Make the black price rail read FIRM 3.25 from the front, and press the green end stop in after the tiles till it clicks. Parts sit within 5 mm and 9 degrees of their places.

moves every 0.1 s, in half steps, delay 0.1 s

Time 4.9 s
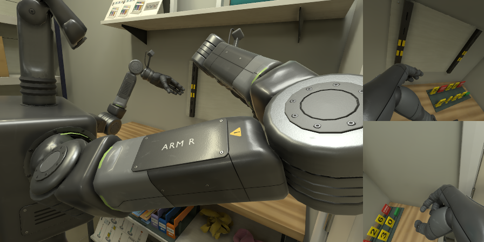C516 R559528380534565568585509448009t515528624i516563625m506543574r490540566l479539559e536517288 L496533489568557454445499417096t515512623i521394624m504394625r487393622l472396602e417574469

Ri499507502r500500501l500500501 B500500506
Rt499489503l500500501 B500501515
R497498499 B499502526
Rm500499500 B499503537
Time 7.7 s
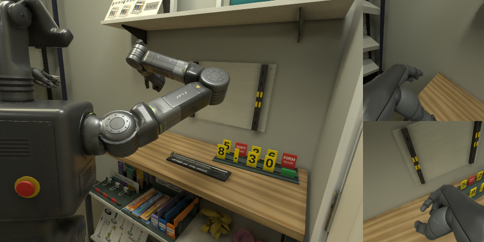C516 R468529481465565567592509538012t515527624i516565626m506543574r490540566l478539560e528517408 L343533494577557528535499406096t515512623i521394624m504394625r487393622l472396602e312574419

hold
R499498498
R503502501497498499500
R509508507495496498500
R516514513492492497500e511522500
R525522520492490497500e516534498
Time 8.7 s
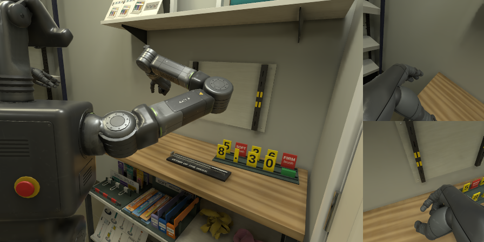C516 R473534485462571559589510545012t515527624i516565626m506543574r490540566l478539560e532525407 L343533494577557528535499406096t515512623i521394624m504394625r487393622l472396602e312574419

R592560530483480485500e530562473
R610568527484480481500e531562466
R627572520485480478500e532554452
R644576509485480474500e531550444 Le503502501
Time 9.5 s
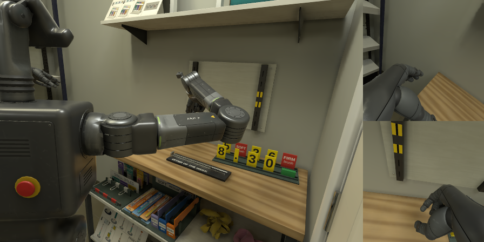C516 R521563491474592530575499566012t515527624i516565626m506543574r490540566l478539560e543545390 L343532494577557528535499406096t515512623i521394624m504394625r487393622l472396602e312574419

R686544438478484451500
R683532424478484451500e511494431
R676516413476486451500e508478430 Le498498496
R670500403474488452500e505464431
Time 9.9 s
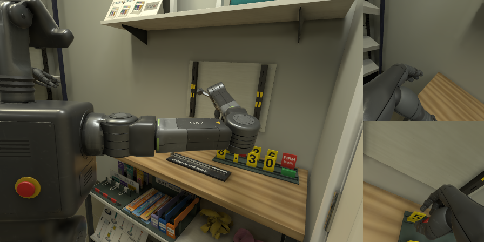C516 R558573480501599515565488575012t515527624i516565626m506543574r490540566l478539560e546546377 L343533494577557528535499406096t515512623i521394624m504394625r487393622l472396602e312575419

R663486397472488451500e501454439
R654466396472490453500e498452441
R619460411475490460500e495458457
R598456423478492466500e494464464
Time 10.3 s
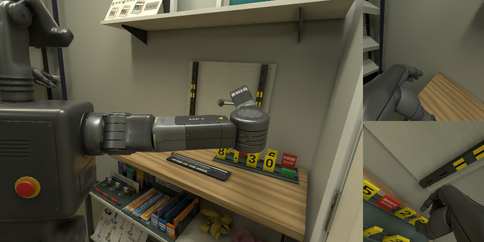C516 R590571461529596499554484582012t515527624i516565626m506543574r490540566l478539560e546539365 L343533494577557528535499406096t515512623i521394624m504394625r487393622l472396602e312574419

R578456436479494470500e493468473
R557462453484496476500e493470483
R537470468489496483500
R518482482494498491500
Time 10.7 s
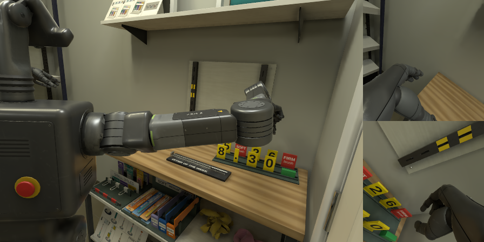C516 R607563448548587488547486587012t515527624i516565626m506543574r490540566l478539560e545532359 L343533494577557528535499406096t515512623i521394624m504394625r487393622l472396602e312574419

R505490491
R499496498499500498500
hold
hold
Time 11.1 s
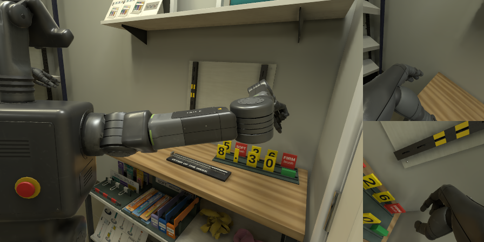C516 R610561445552585486546486588012t515527624i516565626m506543574r490540566l478539560e545531358 L343532494577557528535499406096t515512623i521394624m504394625r487393622l472396602e312574419

R497498499
hold
R506502500502500499500
R530516510503500497500
R557536518506500493500
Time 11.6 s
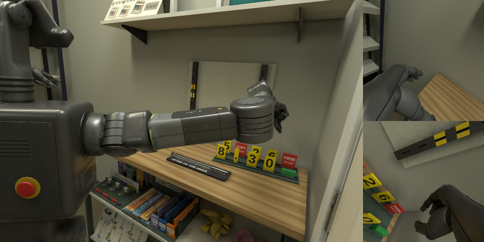C516 R610561445552584486546486588012t515527624i516565626m506543574r490540566l478539560e545531358 L343532494577557528535499406096t515512623i521394624m504394625r487393622l472396602e312574419

R582554527507502491500
R592566530511502489500
R585580528512502487500
R567590522512500487500
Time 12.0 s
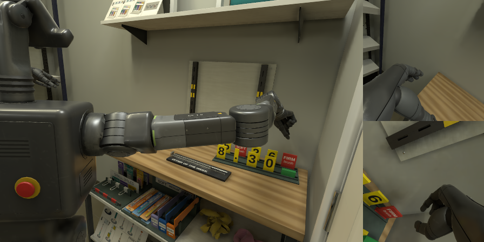C516 R624571450555583490546480587012t515527624i516565626m506543574r490540566l478539560e546537367 L343533494577557528535499406096t515512623i521394624m504394625r487393622l472396602e312574419

R542588513508500488500
R519570505507500491500
R504540500
hold
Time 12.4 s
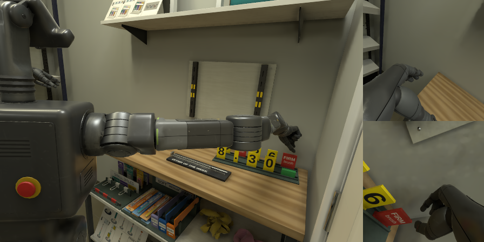C516 R634587453561579494545472585012t515527624i516565626m506543574r490540566l478539560e546544374 L343533494577557528535499406096t515512623i521394624m504394625r487393622l472396602e312575419

hold
hold
hold
R499498498
R499502498498500501500t500504500i500496500
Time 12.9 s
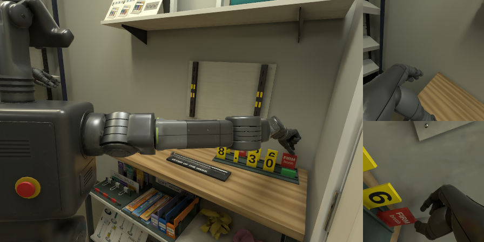C516 R634589453562578495544471585012t515527624i516565626m506543574r490540566l478539560e546544375 L343533494577557528535499406096t515512623i521394624m504394625r487393622l472396602e312575419

R497518499494500502500t500505500i500495500
R498534501490500506500t500505500i500494500
R499544503486500508500t500505500i500494500
R501540502484502509500t500504500i501494500
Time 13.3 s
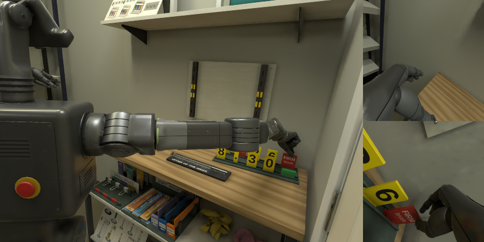C516 R634593453561579492545474586005t515532624i516561626m506543574r490540566l478539560e546546376 L343533494577557528535499406096t515512623i521394624m504394625r487393622l472396602e312575419

R500528500483502507500t500504500i501494500
R498514501485500506500t500504500i501494500
R496504500t500505500
R496500500496500502500t500503499i500496498
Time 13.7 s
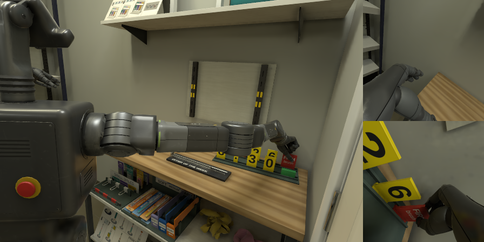C516 R635599454556581483546487588000t515536625i516554626m506543574r490540566l478539560e545552383 L343533494577557528535499406096t515512623i521394624m504394625r487393622l472396602e312575419

Rt501507497i501492496m500500498r500501498l501500498
R499498498t502511496i502487495m500500497r500500497
Ri502488496m500500497l501500497
Ri502489496m500500497r500500497
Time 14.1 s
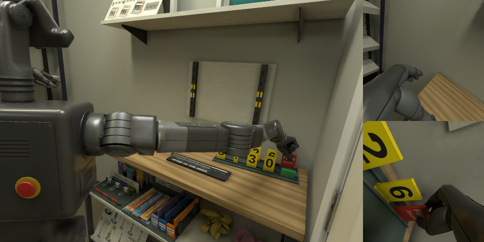C516 R635600454556581482546488588000t514537624i516553625m506543572r490540564l479539558e545553384 L343533494577557528535499406096t515512623i521394624m504394625r487393622l472396602e312575419

R495474493m500500497r500500497l501500497
R491444489m500500497r500500497
R477412479
R457398474501502502500m500500497r500501497l500500498
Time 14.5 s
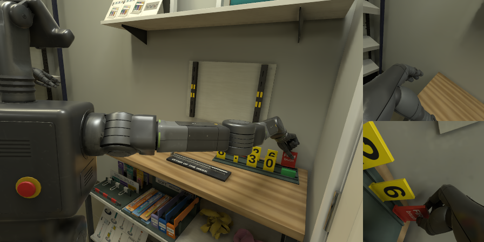C516 R634596453556581482546488588000t515537624i517553625m506543569r490540561l479539555e545551382 L343533494577557528535499406096t515512623i521394624m504394625r487393622l472396602e312575419

R432404469
R407422468
R390450469500504500500m500500497r500501498l500501498e497442417
R382474470e492452428
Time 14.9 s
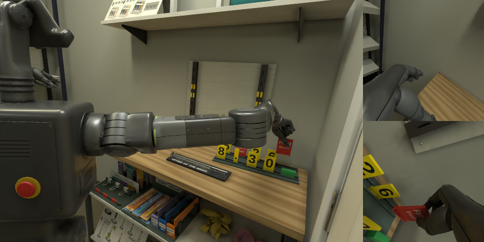C516 R620577447556581482547488587000t515537624i517553625m506543566r490541558l479539553e546538368 L343533494577557528535499406096t515512623i521394624m504394625r487393622l472396602e312575419

R377490474499504503500
R377496472499504503500t502511496m500501499r499501499l500501499
R375498473
R373498474500504500500
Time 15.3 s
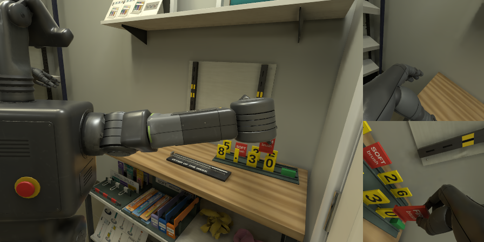C516 R598575443555581480549487586000t515537624i517553625m506544563r490542557l478541551e544530355 L343533494577557528535499406096t515512623i521394624m504394625r487393622l472396602e312574419

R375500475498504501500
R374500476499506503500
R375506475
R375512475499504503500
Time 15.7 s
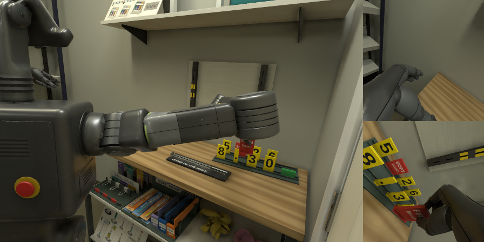C516 R574575438555581479552487585000t515537624i517553625m506545563r490542556l478541551e542526350 L343532494577557528535499406096t515512623i521394624m504394625r487393622l472396602e312574419

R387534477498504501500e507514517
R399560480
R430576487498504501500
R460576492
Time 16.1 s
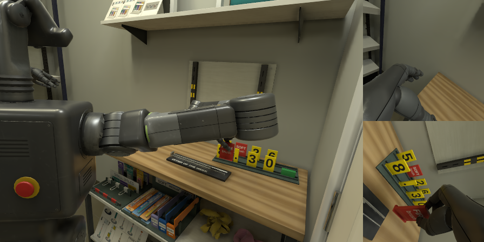C516 R556581434554581478553487584000t515537624i517553625m506545563r490542556l478541551e543527352 L343532494577557528535499406096t515512623i521394624m504394625r487393622l472396602e312574419

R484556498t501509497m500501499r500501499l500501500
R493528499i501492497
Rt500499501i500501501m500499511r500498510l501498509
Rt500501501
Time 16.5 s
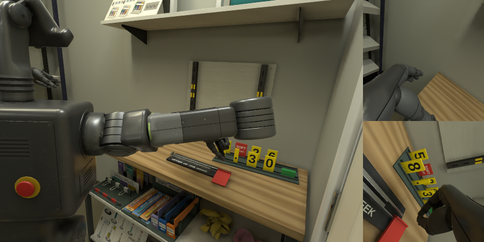C516 R551593433554581476554488583000t515540623i517550625m506545563r490543556l478542551e544530357 L343533494577557528535499406096t515512623i521394624m504394625r487393622l472396602e312574419

Rt500502501
Rt500498500i499503500r500500502l500500502
R495494489499492498500t500492500i498510500r500500501
R491490478499484498500t500487500i498515500
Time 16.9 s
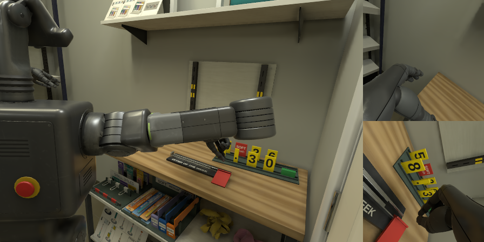C516 R550593433554581476554488583000t515539624i517553626m506544574r490540566l479539560e544530357 L343532494577557528535499406096t515512623i521394624m504394625r487393622l472396602e312574419

R490490470498472496500t500483500i499519500
R489494472498464496500t500482500i499519500
R490496476498458494500t500481500i500519500
R492498480498456494500t500481500i500518500
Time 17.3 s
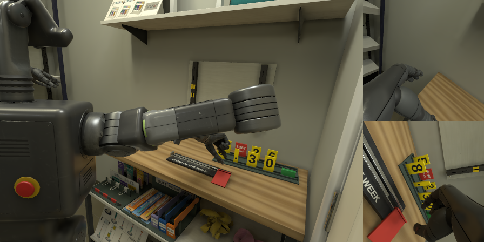C516 R549592429559579486537488592025t515519624i515575626m506544574r490540566l479539560e541523348 L343532494577557528535499406096t515512623i521394624m504394625r487393622l472396602e312574419

R494498481498456494500t500486500i500513500
R494498481498456496500
R494498479498456496500
R494500479498456496500
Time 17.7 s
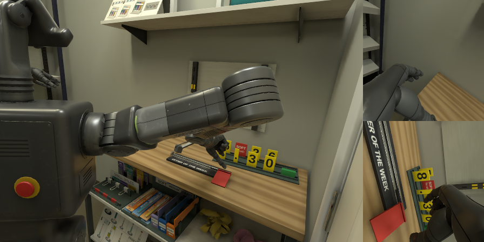C516 R548592426563577501512489599049t515503625i515590626m506544574r490540566l479539560e535516337 L343532494577557528535499406096t515512623i521394624m504394625r487393622l472396602e312574419

R494502481498456494500
R495504483498456494500
R496506484498456494500
R498506486498456496500
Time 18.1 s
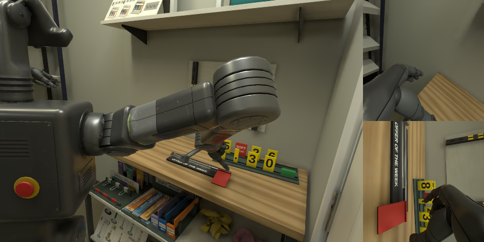C516 R547592423563575521479491597050t515502624i515591626m506544574r490540566l479539560e528513326 L343532494577557528535499406096t515512623i521394624m504394625r487393622l472396602e312574419

R498508486498458496500
R498508486498458494500
R497510488498456494500
R499510492496456495500
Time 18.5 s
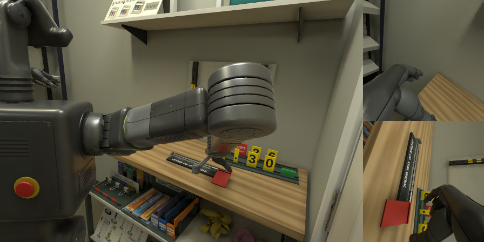C516 R547594421558573537452493588050t515502624i515591626m506544574r490540566l479539560e524515319 L343532494577557528535499406096t515512623i521394624m504394625r487393622l472396602e312574419

R499514492496456495500
R500514494496456495500
R500516496498458496500
R501516497498458496500
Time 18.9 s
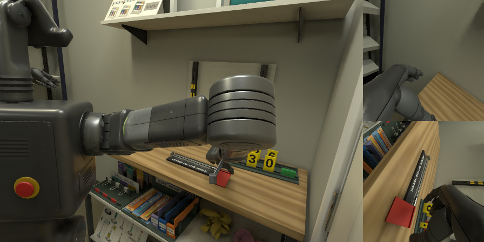C516 R547597420547572551429497570050t515502624i515591626m506544574r490540566l479539560e525519317 L343532494577557528535499406096t515512623i521394624m504394625r487393622l472396602e312574419

R501522497498464496500
R501526497498472496500
R500520500
R498508501497494499500
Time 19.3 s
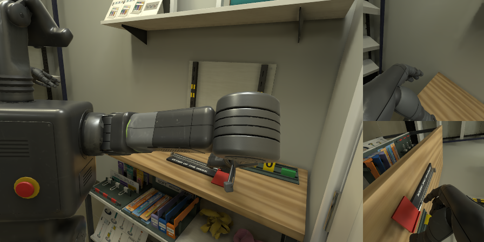C516 R547601419537571560415499553050t515502624i515591626m506544574r490540566l479539560e528525318 L343532494577557528535499406096t515512623i521394624m504394625r487393622l472396602e312574419

hold
hold
hold
R498498501
hold
